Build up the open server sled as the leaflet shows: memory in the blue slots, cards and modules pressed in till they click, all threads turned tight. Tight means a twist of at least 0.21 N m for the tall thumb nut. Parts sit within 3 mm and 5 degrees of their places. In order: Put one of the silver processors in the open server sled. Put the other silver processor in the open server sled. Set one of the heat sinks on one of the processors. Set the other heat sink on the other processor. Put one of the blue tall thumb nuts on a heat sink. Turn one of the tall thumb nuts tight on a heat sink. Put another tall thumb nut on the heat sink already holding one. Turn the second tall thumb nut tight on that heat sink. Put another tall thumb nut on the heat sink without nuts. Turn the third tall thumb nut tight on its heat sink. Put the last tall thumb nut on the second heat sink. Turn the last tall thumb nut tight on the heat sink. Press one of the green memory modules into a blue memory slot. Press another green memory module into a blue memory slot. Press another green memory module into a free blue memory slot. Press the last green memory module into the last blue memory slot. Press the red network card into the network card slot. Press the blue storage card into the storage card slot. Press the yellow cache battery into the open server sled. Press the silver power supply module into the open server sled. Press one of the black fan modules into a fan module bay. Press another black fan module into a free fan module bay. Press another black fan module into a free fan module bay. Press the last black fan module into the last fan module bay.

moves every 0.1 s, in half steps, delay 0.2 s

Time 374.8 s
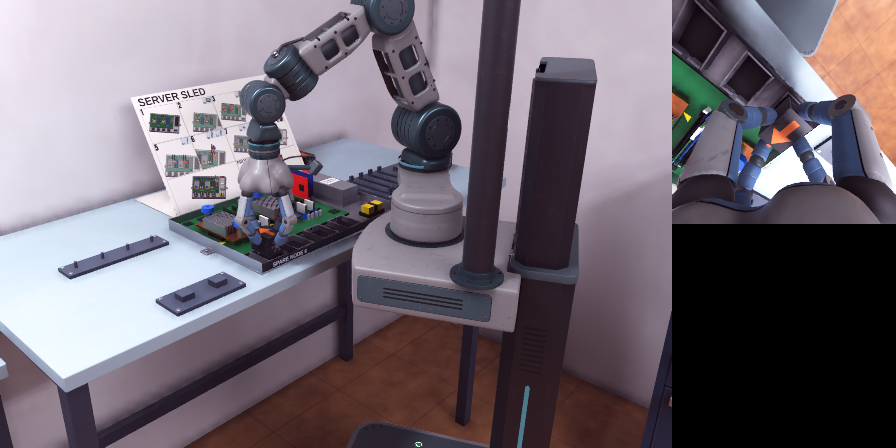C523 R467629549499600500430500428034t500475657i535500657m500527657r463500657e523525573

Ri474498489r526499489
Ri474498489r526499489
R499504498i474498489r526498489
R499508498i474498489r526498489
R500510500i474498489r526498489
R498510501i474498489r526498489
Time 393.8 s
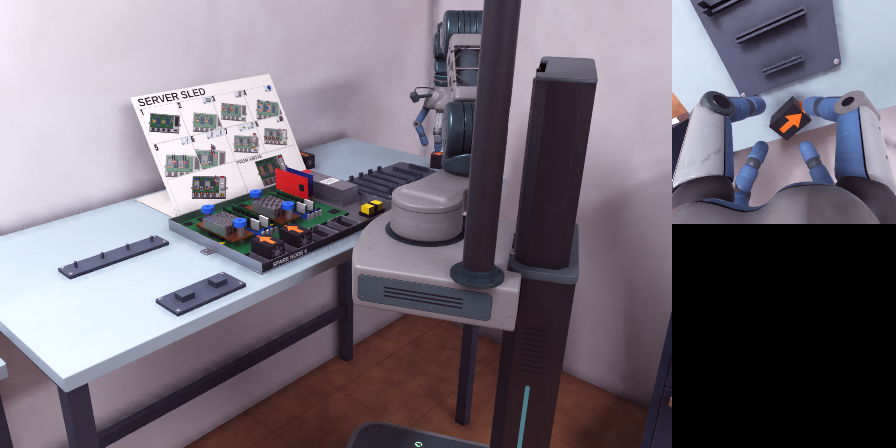C523 R577626697499600499532501595069t500456658i544500657m500544657r456500657e574544628

hold
hold
hold
R498504504
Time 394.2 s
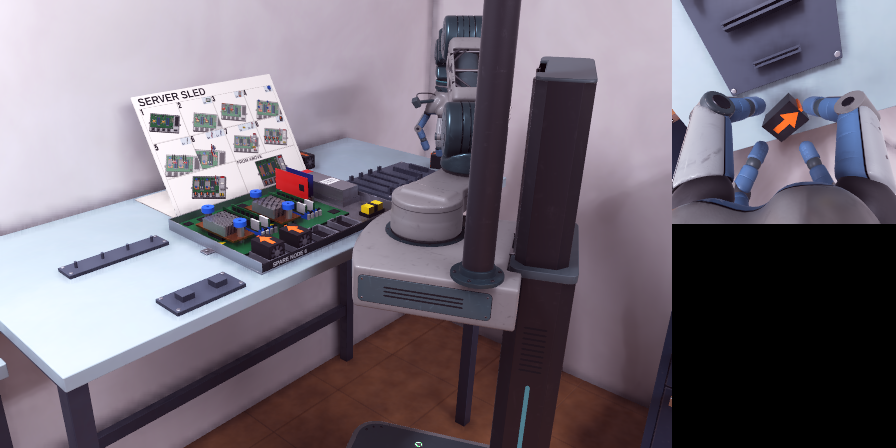C523 R578629699500600500532500595069t500456658i544500657m500544657r456500657e574546630

R499508506499498498500
R499516503
R500522500
R502522499
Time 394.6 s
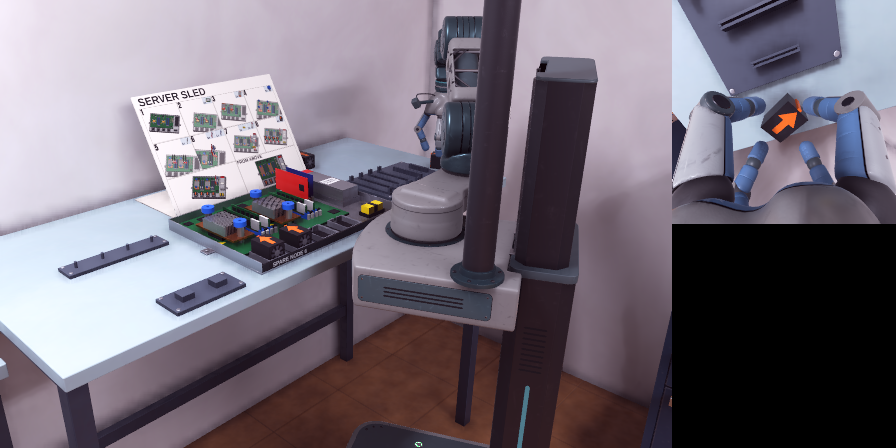C523 R578630700500600500531500595069t500456658i544500657m500544657r456500657e573547630

R500518500
R500512500
R500506500
R500502500
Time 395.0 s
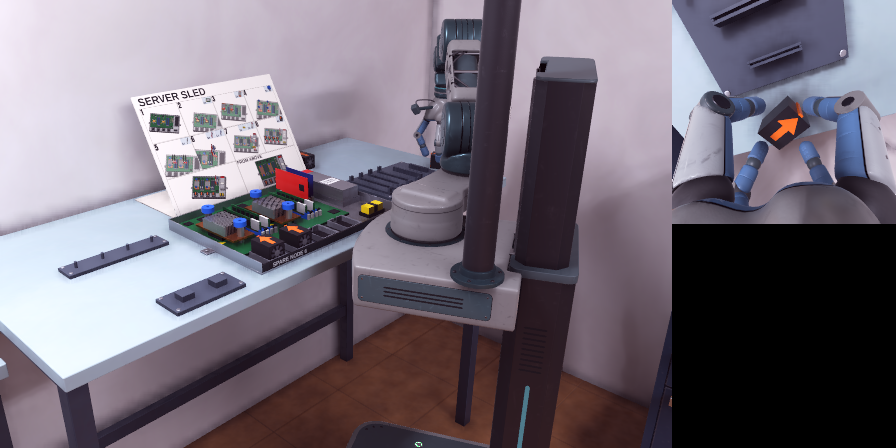C523 R578634700500600499531501595069t500456658i544500657m500544657r456500657e573548631

hold
Rt500505499i496500500m500496500r504500500
Rt500505499
Rt500505500i496500500r504500500
Rt500504500i496500500m500496500r504500500
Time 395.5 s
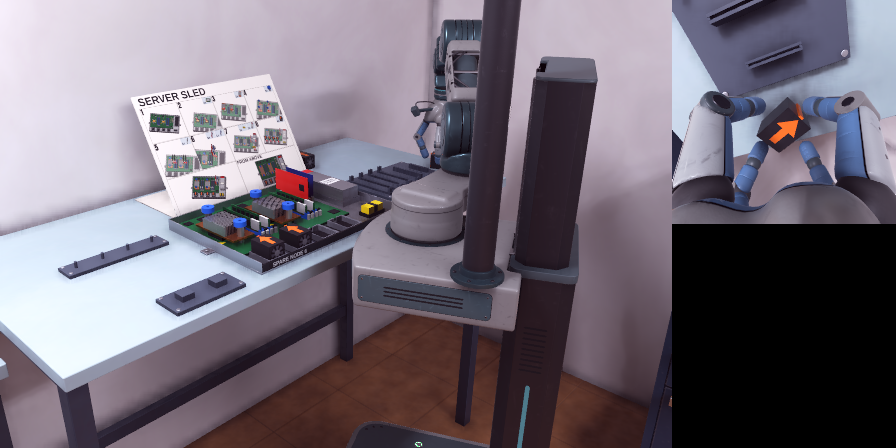C523 R578635700500600499531501595068t500457658i544500657m500543657r456500657e573548632

Rt500504500i496500500m500496500r504500500
Rt500504500i496500500r504500500
Rt500504500i496500500m500496500r504500500
Rt500504500i501500500m500496500r499500500
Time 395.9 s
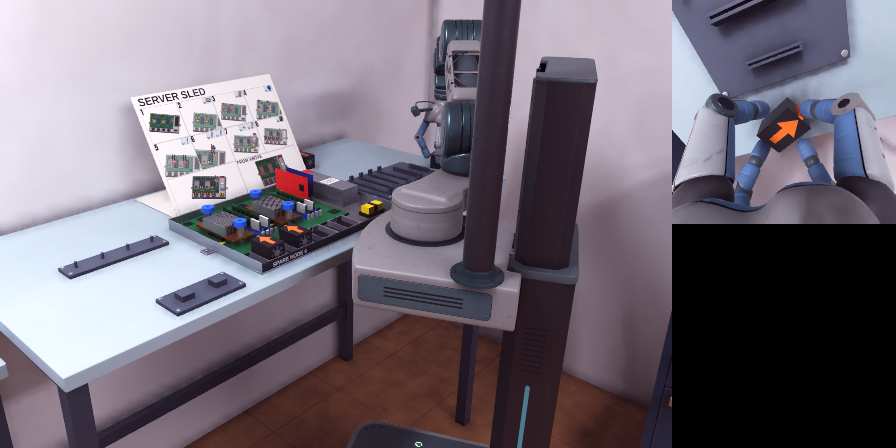C523 R578635700500600499531501595056t500463657i539500657m500538657r461500657e573548632

Rt500504500
Rt500504500m500496500
Rt500504500
Rt500504500m500496500
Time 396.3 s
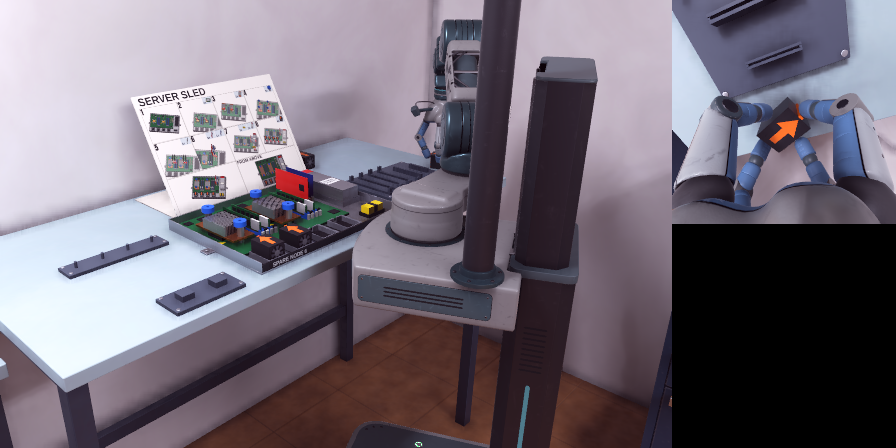C523 R578635700500600499531500595047t500468657i539500657m500534657r461500657e573548632

Rt500504500m500496500
Rt500504500
Rt500499500m500499500
Rt500505498i490500498m500491497r510500498
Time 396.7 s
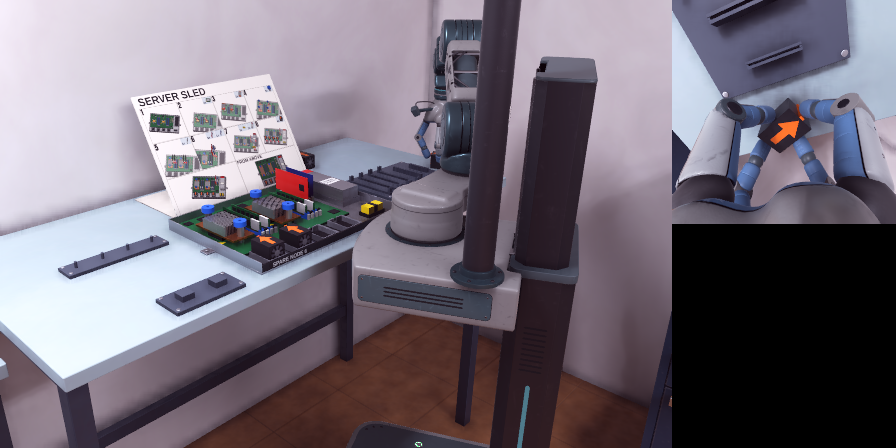C523 R578635700500600499531501595038t500473657i539500657m500530657r461500657e573548632

Rt500512494i479500493m500481491r520500493
Rt500518492i472500489m500474487r527500489
Ri474500489
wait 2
R496474493t500515493
R488450482502502499500
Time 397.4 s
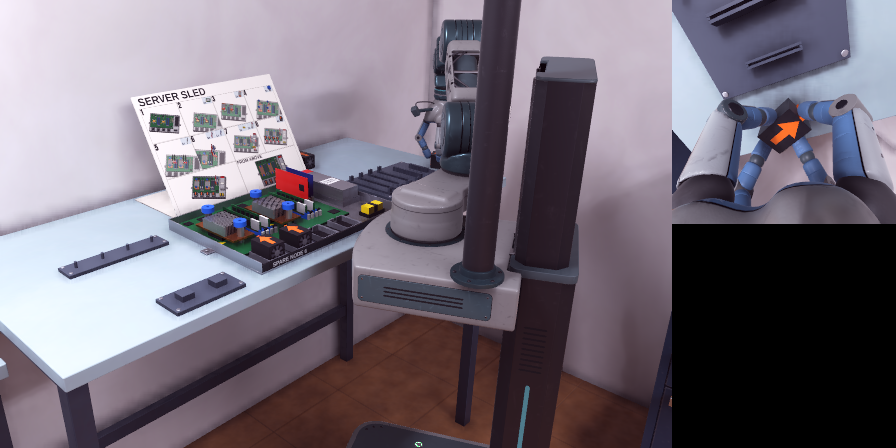C523 R578635700500600499531501595034t500475656i536500657m500528656r464500657e573548632

R467440452502506499500e495448446
R447448422500508500500
R435464401498510501500
R428478394498512501500
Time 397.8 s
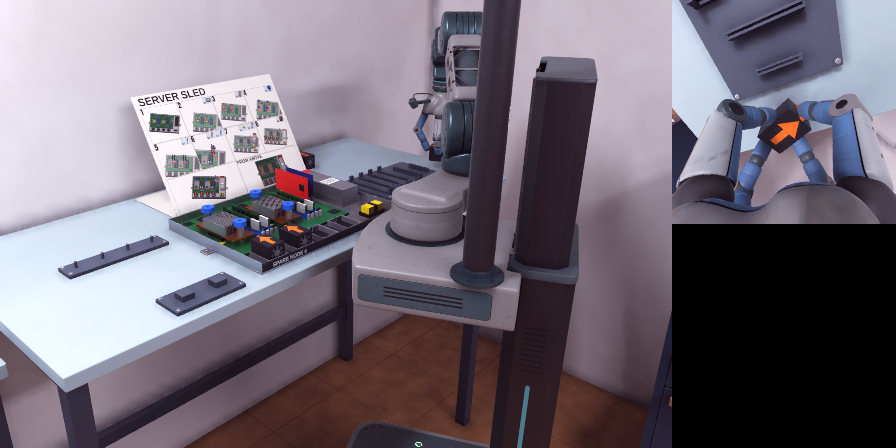C523 R575627696501600500533499594034t500475656i536500657m500528656r464500657e572542626

R426490391498512501500
R426496391498512501500
R426500391498510501500
R426500391498510501500
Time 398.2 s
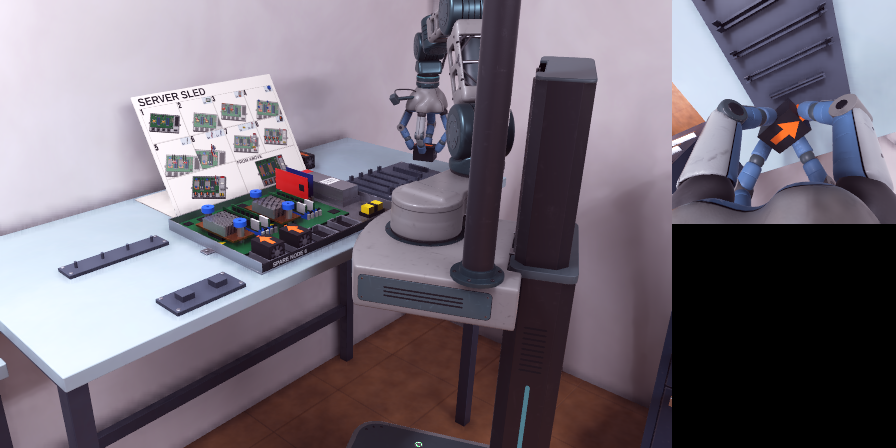C523 R561622675501600501540499592034t500475656i536500657m500528656r464500657e569529608

R425500389498512501500e496478430
R425500389498512501500e501484437
R427500390497512499500
R426500391498510501500
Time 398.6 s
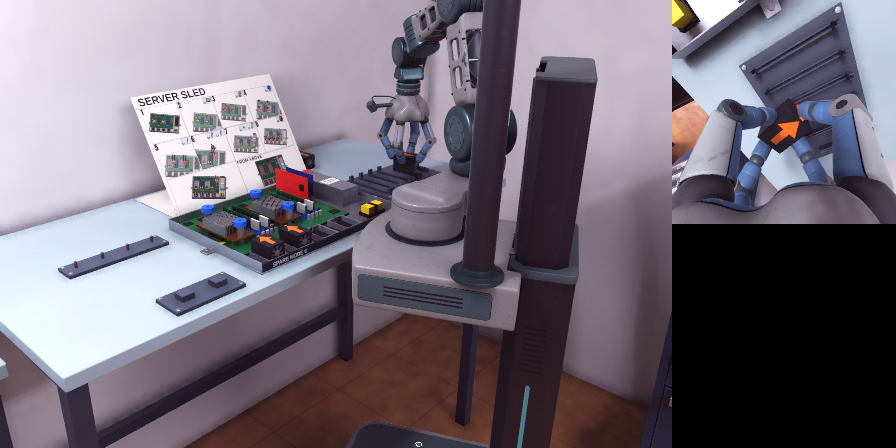C523 R545622652501600501547499588034t500475656i536500657m500528656r464500657e567522592

R424500392497510502500
R426500391497512502500
R426500391497512499500
R424500392497510499500
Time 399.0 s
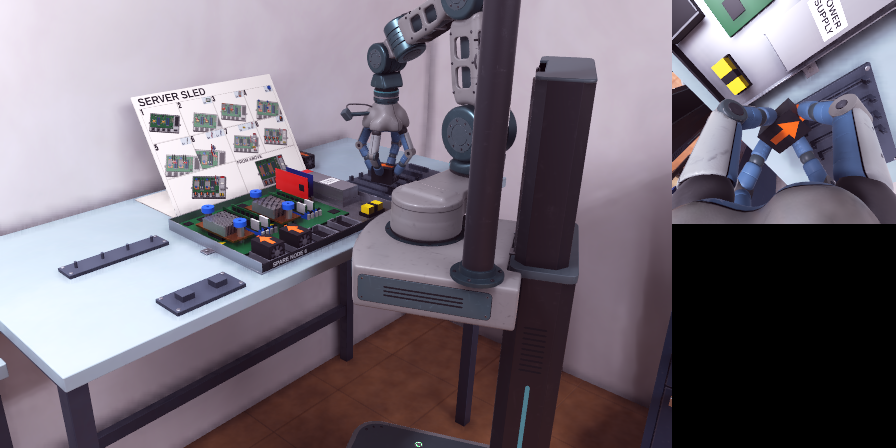C523 R530622630500600501554499584034t500475656i536500657m500528656r464500657e567519581

R424500392498510501500
R426500391498512501500
R426502391498512501500
R426504391497510499500e456502513
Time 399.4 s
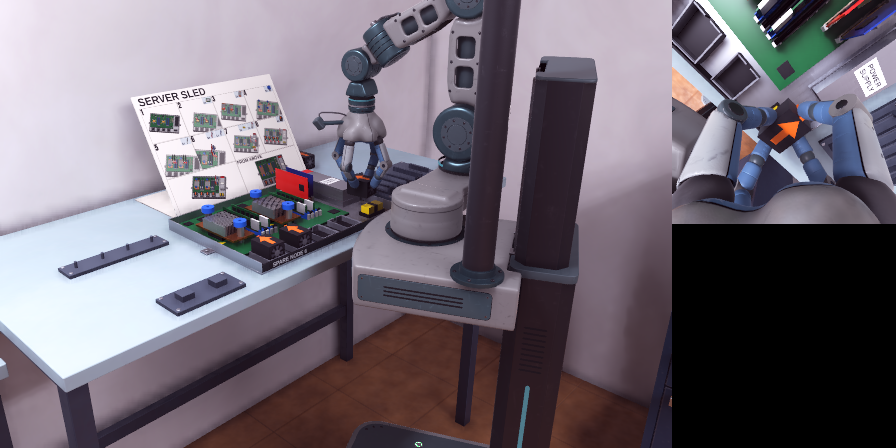C523 R514622607500600500561499579034t500475656i536500657m500528656r464500657e567518578

R429510396497510499500e441504509
R438518405498510501500e435504503
R452528433
R471534461498504501500
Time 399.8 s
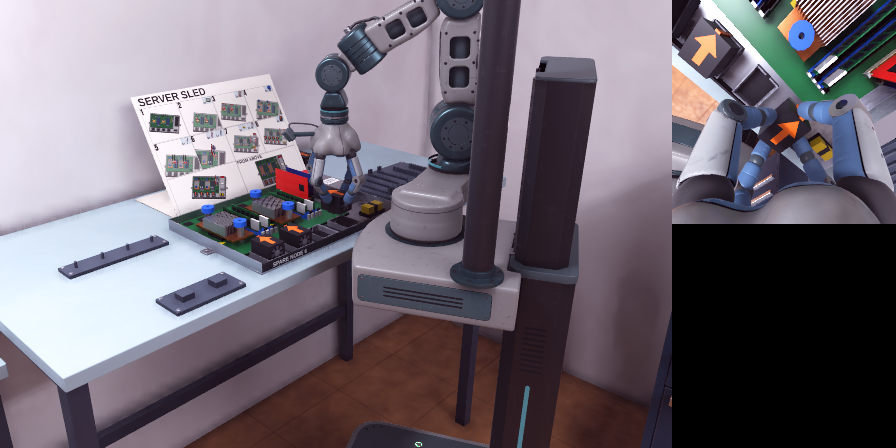C523 R500623585501600500567499574034t500475656i536500657m500528656r464500657e559519581

R489524483
hold
hold
hold
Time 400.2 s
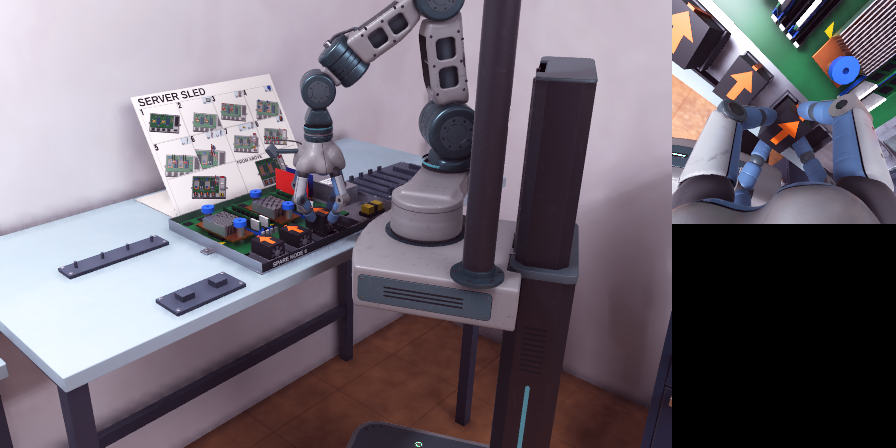C523 R493629576501600500570500571034t500475656i536500657m500528656r464500657e549519581

R498502501
R501506502
R501510502
R500510500
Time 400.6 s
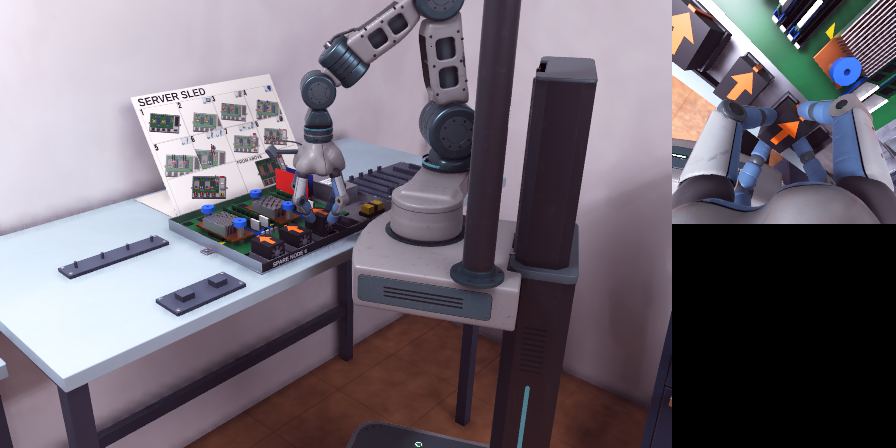C523 R493629576500600499570500571034t500475656i536500657m500528656r464500657e549519581

R500510500
R500510500
R500510500
R500508500
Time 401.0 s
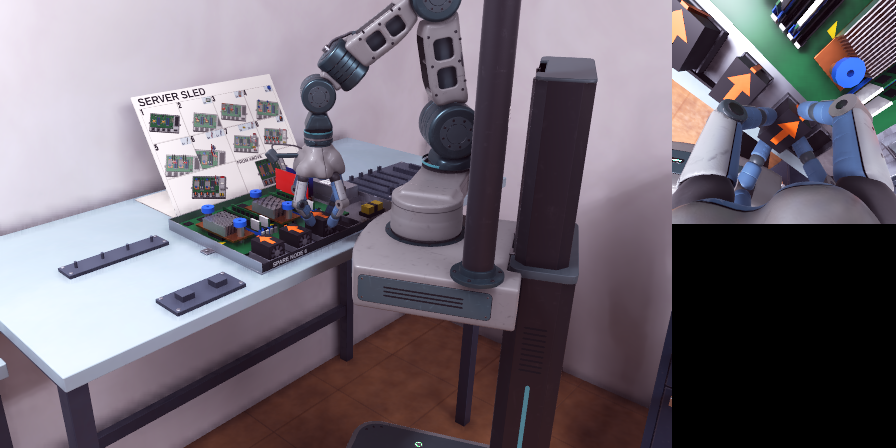C523 R493631576500600499570500572034t500475656i536500657m500528656r464500657e547520581

R500508500
R500504500
hold
hold
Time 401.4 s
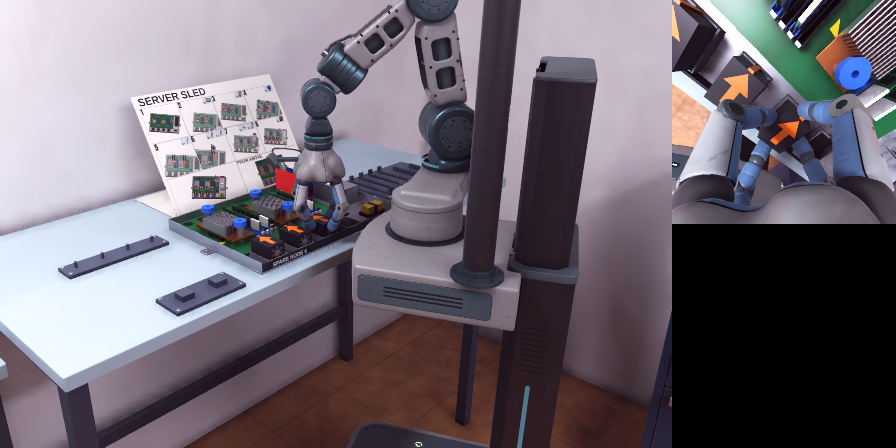C523 R493633576500600499570500572034t500475656i536500657m500528656r464500657e546520581

R500508500t500518491i469500486m500471484r530500486
R500512500t500526485i458500476m500460474r541500477
R500516500t500527485i457500475m500459473r542500476
R500520500r542500476
R500526500t500527484
R500528500
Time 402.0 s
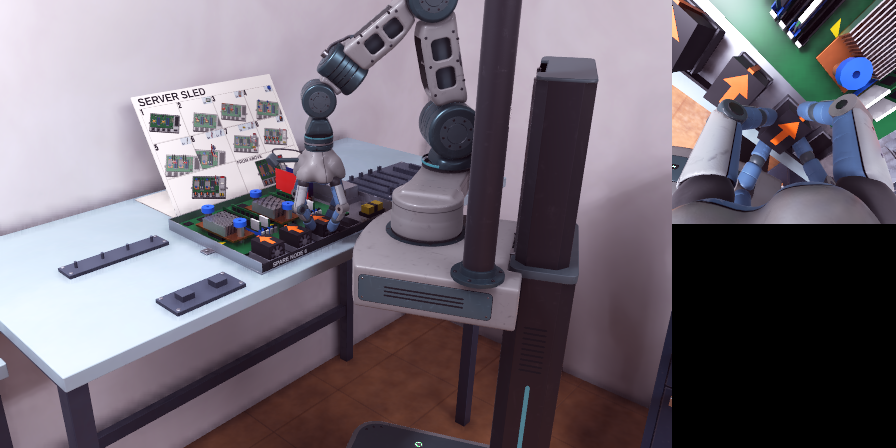C523 R493634576500600499570500572033t500476656i536500656m500527656r465500656e546520581

R500528500
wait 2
R500514500
R501502502t500521490i466500484m500468482r533500484
R503502505t500507497i488500496m500488495r512500496
R506502508t500499500i501500500m500501500r499500500
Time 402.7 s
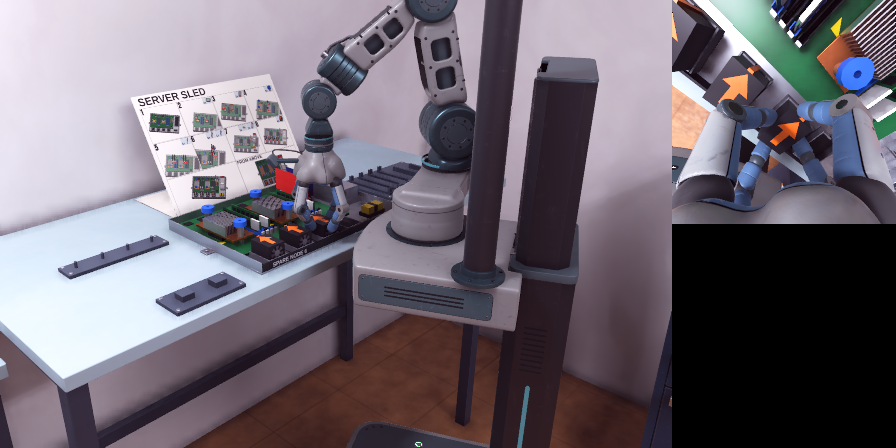C523 R493634576500600499570500572033t500476655i536500656m500527656r465500656e545520581

R510502510t500497500i503500500m500503500r497500500
R511502512t500496500i505500500m500505500r496500500
R510502510t500487500i510500500m500512501r491500500
R506498505t500487500i508500501m500511501r491500501
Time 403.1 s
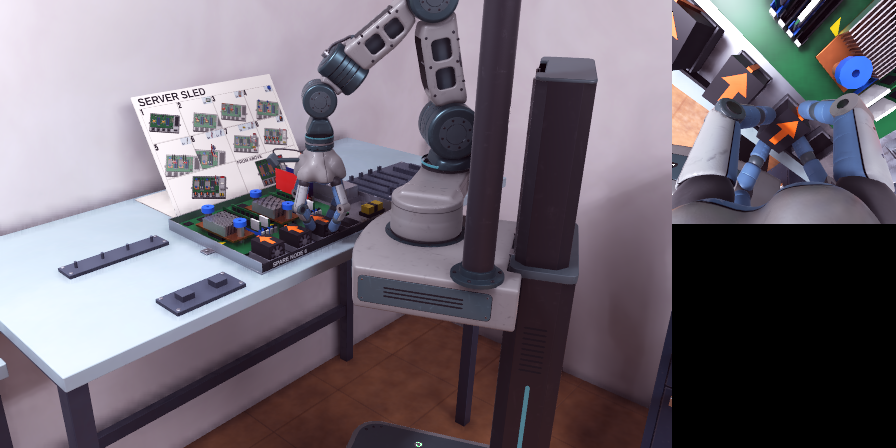C523 R493634576500600499570501572038t500472656i538500657m500529656r462500656e547520581

R502476503t500488500i502500501r496500501
R498448501t500496501i497500501r502500501
R497416502t500501500i496500500r504500500
R492398506t500503500m500501500
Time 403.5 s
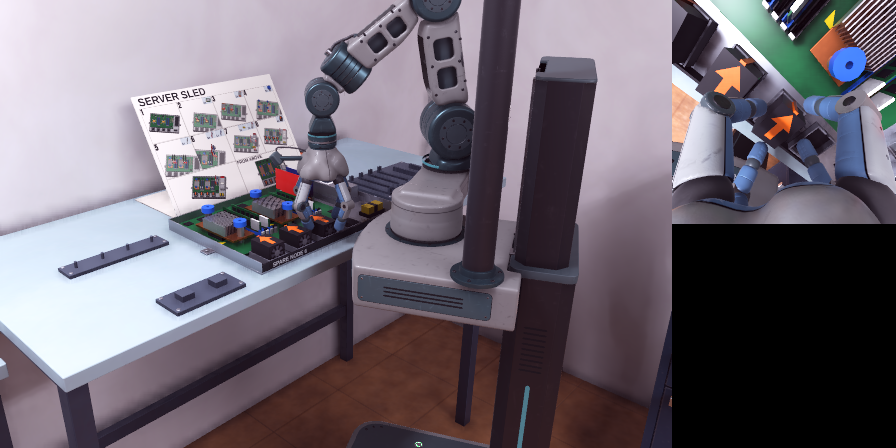C523 R494632577500600499570500572064t500457657i546500657m500539657r454500657e549520581

R475400517t500502500r502500500
R458420526
R450456529
R456486528502500499500
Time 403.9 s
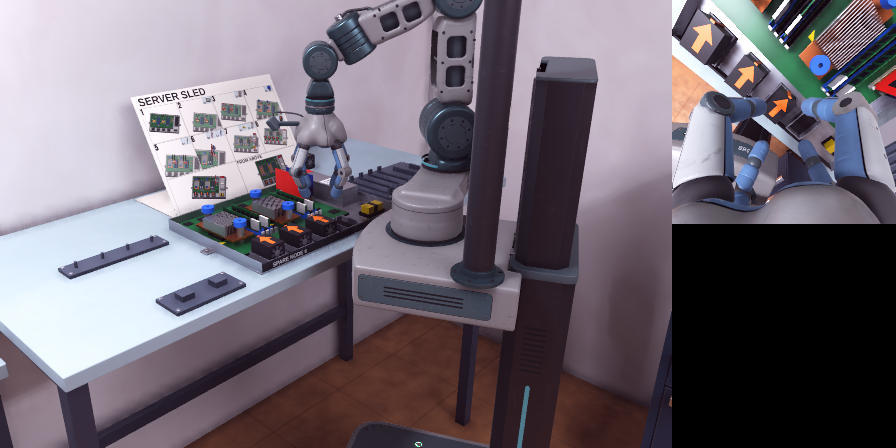C523 R492613579500600499570501571064t500458657i542500657m500541657r458500657e558518582

R472500516
R488502508
R498500501
hold
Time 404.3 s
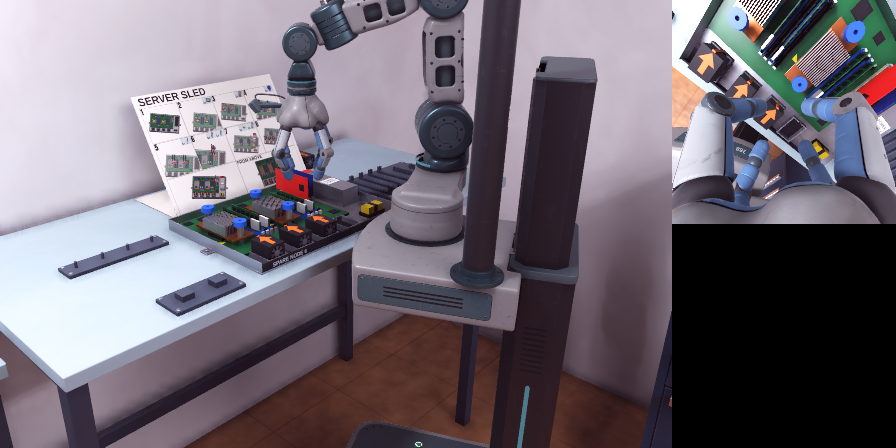C523 R484607584500600500570500571064t500458657i542500657m500541657r458500657e552519583

hold
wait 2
R502502499
hold
hold
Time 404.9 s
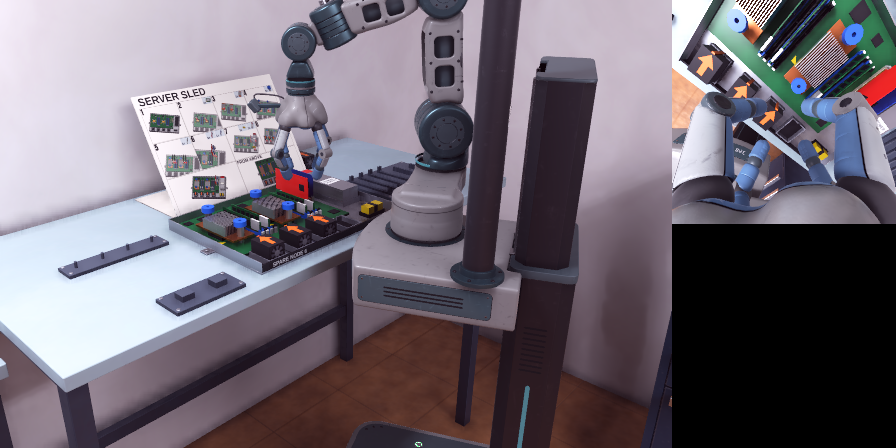C523 R484607585500600500570500572064t500458657i542500657m500541657r458500657e552519583

hold
B500500502
B500500507
B500500514
B500500523
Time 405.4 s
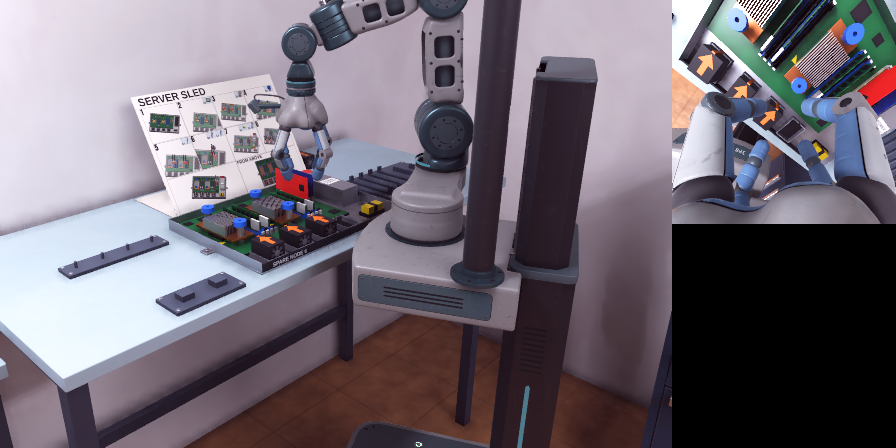C523 R484607584500600500570500572064t500458657i542500657m500541657r458500657e552519583

B499500530
R499500498 B499500537
B499500544
B500500550
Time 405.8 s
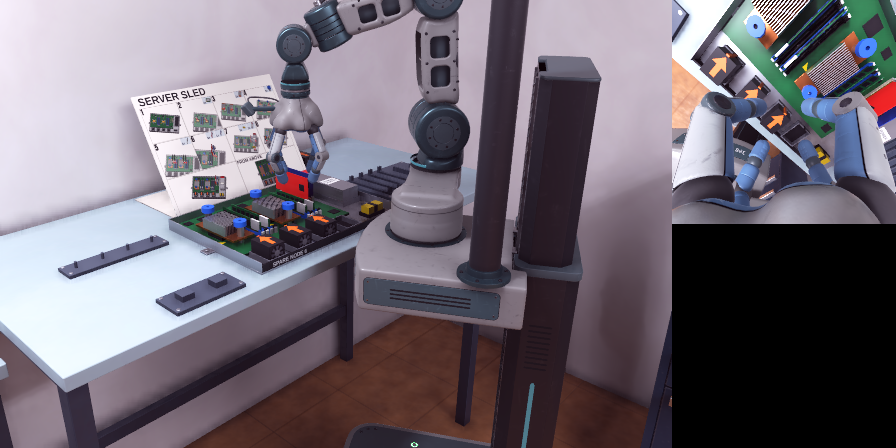C523 R481607579500600500564500577064t500458657i542500657m500541657r458500657e549519582

B500500556
B499500561
B499500566
B499500570
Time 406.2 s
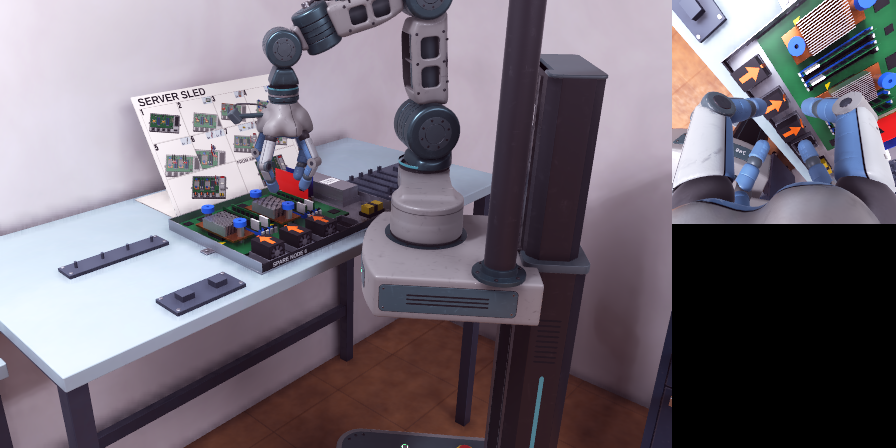C523 R475607566500600500551500586064t500458657i542500657m500541657r458500657e543519580

R499500498 B499500574
B499500577
R502498499500498500500 B499500580
R500500500 B498500582
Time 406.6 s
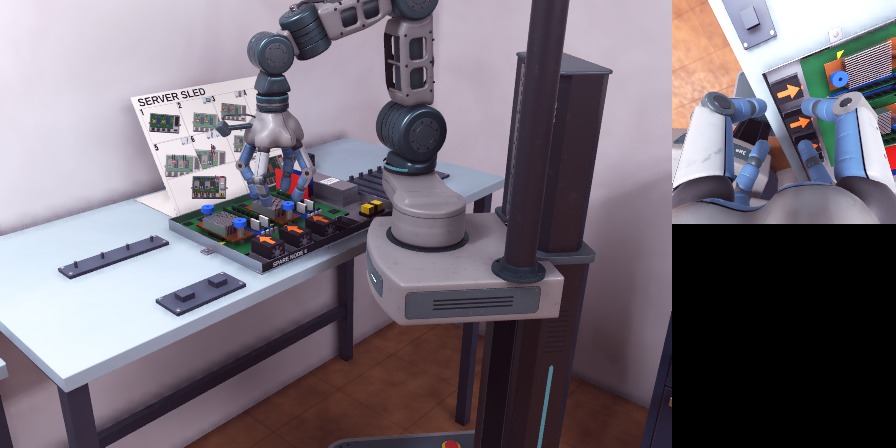C523 R472607547500600500532500595064t500458657i542500657m500541657r458500657e535519576

B498500584
B499500584
B499500584
B499500583
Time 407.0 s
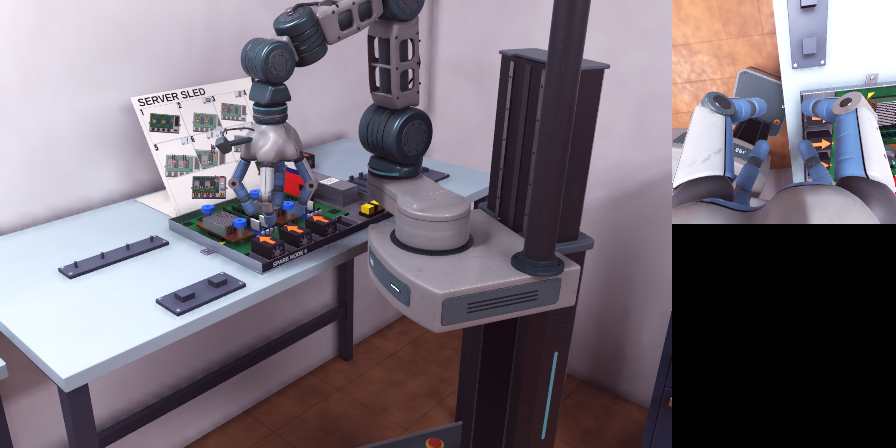C523 R473607525500600500506500600064t500458657i542500657m500541657r458500657e527519569

B499500582
B499500579
B499500576
B499500573
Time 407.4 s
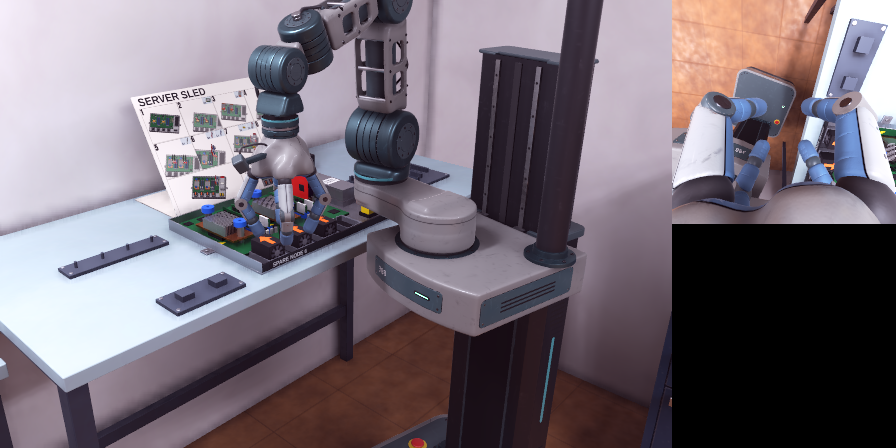C523 R480607504500600500482500598064t500458657i542500657m500541657r458500657e521519560

B499500569
B499500564
B499500558
B499500552
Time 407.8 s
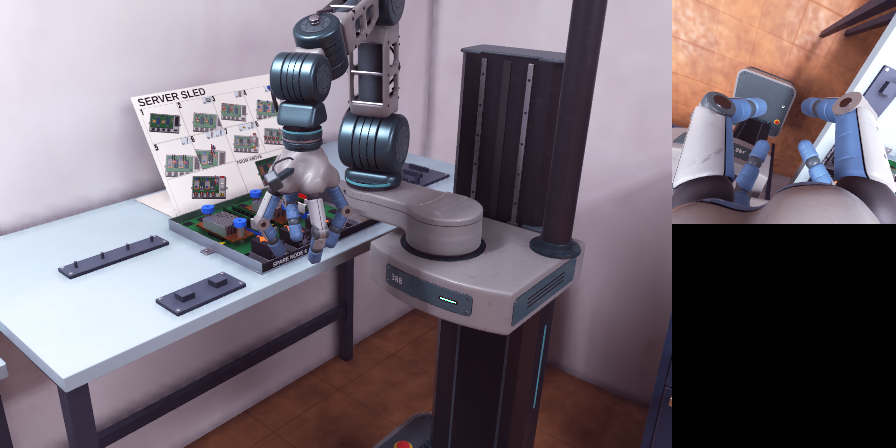C523 R489607488500600500461500592064t500458657i542500657m500541657r458500657e517519551

B499500546
R498500501 B499500539
B499500532
B500500525
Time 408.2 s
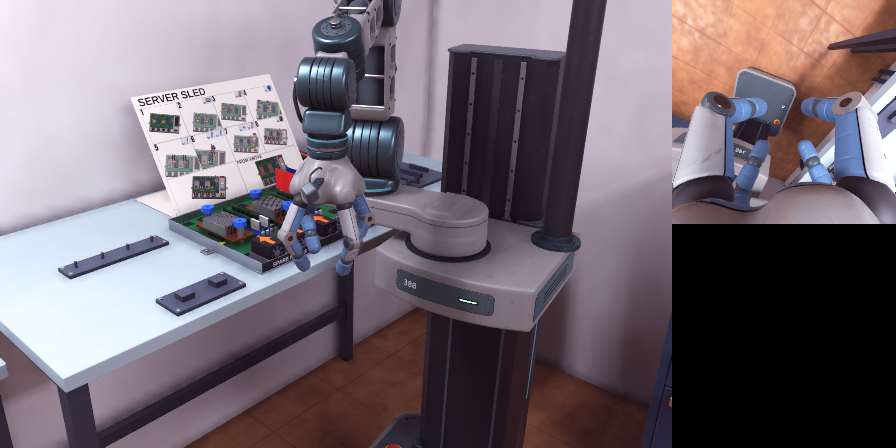C523 R498607478500600500447500585064t500458657i542500657m500541657r458500657e516519544

B500500518
R498500501500502500500 B500500511
B498500503
B491500495
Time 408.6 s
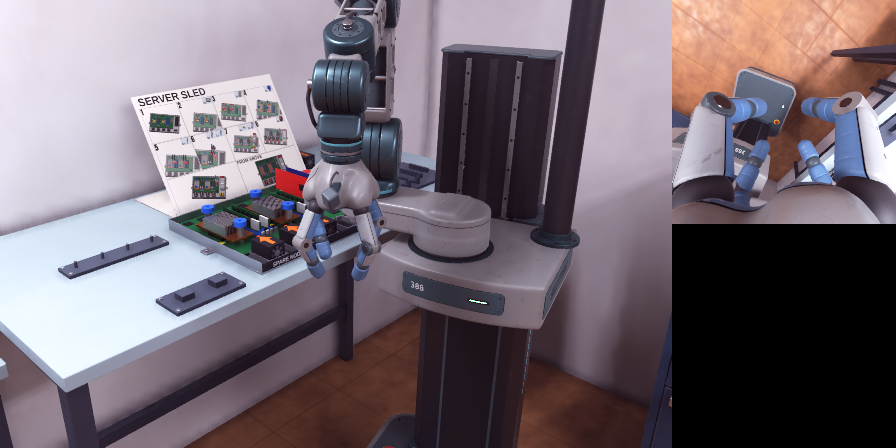C523 R503607473500600500441500581064t500458657i542500657m500541657r458500657e516519540

B479500486
B466501477
B455501470
B446502467
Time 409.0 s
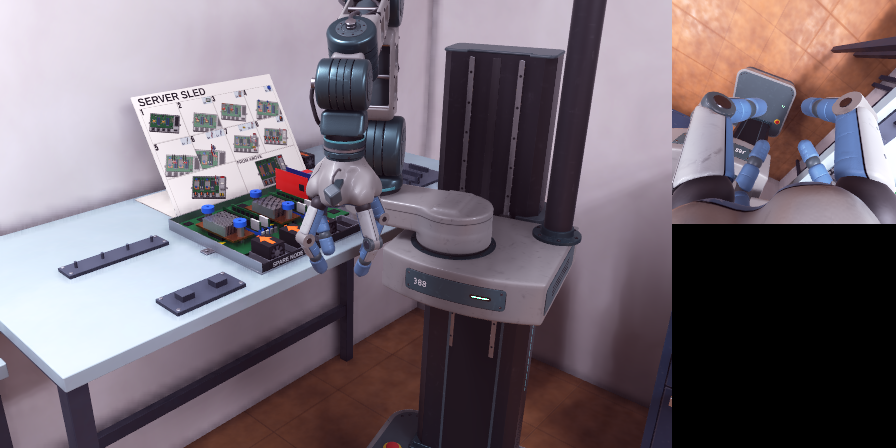C523 R504608480500600501444500583064t500458657i542500657m500541657r458500657e518519545

B440502464
B438502462
B439502463
B442502465
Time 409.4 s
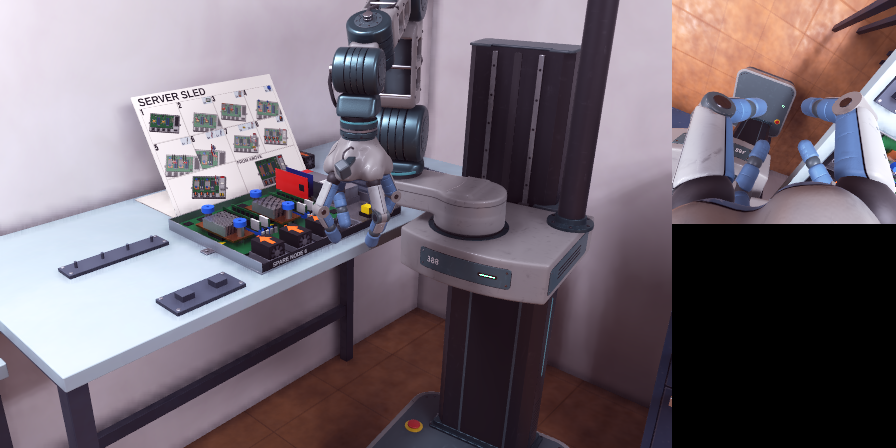C523 R511607507500600500453500588064t500458657i542500657m500541657r458500657e531519568

B448502469
B458501475
B470501482
B482501489
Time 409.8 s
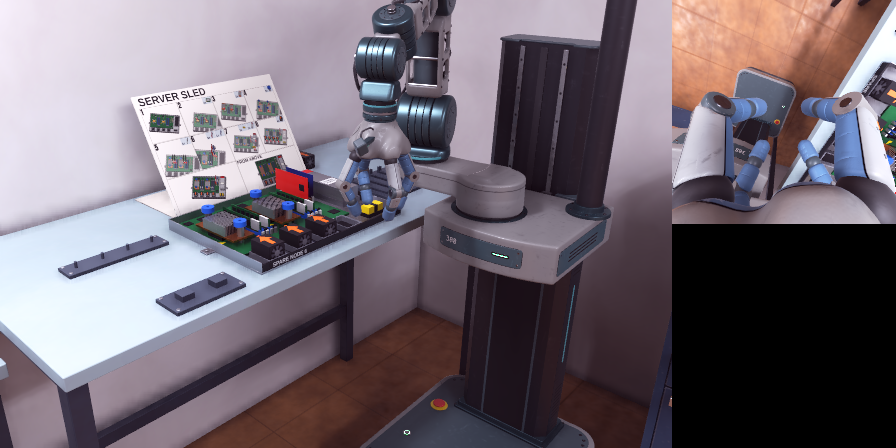C523 R521607533500600500463500593064t500458657i542500657m500541657r458500657e548519593

hold
hold
hold
hold
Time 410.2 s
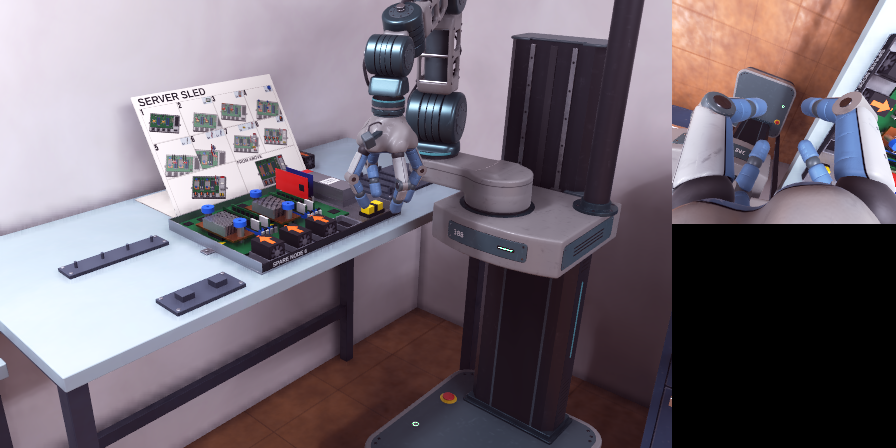C523 R524607540500600500465500594064t500458657i542500657m500541657r458500657e555519601

hold
hold
B500500500
hold
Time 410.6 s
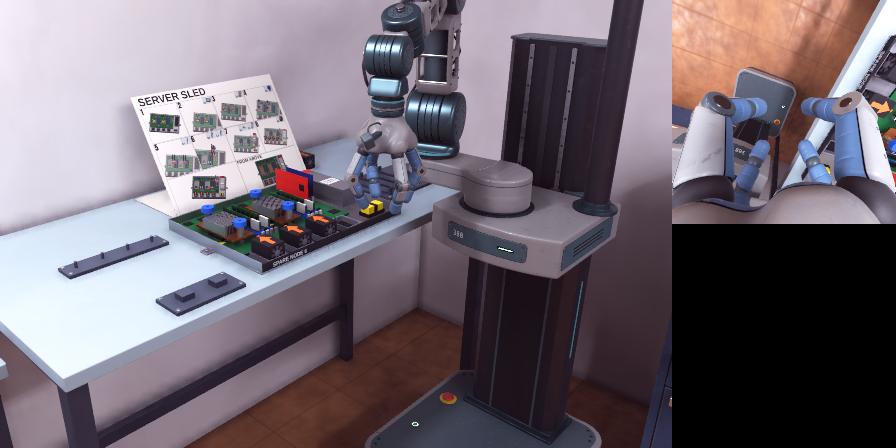C523 R524607539500600500465500594064t500458657i542500657m500541657r458500657e554519600

hold
R499500503t500498500i501500500m500502500r498500500
R498498526500494500500t500487500i513500500m500514500r486500500e504498524
R497498553498490501500t500482500i518500500m500518500r482500500
R494498584498484501500i515500500
R494498608499480503500t500493500m500509500
